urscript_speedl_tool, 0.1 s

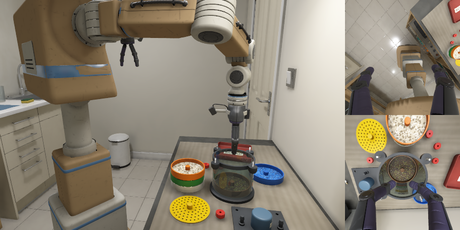R 202 291 671, 0 100 0, 24 0 97, 29, tips 0 -23 146, 0 23 147. L -222 23 1124, 0 100 0, 67 0 -75, 126, tips 0 75 146, 0 -74 147. Base. Camera 467, 0 25 97, 100 2 0

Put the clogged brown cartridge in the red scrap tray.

speedl(in_tool([0.003, -0.001, 0.054, 0.00, 0.00, 0.00]), a=5) # right
rq_move(196) # right
set_thumb([0.000, 0.000, 0.000]) # right
set_index([0.000, 0.000, 0.000]) # right
speedl(in_tool([0.000, 0.000, 0.000, 0.00, 0.00, 0.00]), a=5) # left
rq_move(0) # left
set_thumb([0.000, 0.000, 0.000]) # left
set_index([0.000, 0.000, 0.000]) # left
set_base([0.000, 0.000, 0.00])
